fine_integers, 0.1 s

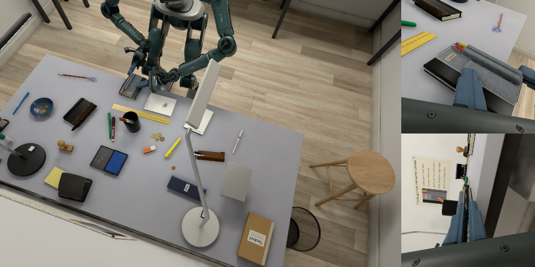R 442 -99 13, 100 -2 -3, -3 -35 -94, 5. L 517 -11 29, 40 -85 -34, -91 -42 -2, 0. Base. Camera 1161 491 1111, -41 -8 -91, -31 95 5
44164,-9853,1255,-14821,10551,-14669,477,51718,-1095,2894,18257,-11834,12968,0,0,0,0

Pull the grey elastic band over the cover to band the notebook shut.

44301,-9927,1999,-16437,9069,-16338,13,51522,-872,1223,18661,-11958,12599,0,12,-7,-2
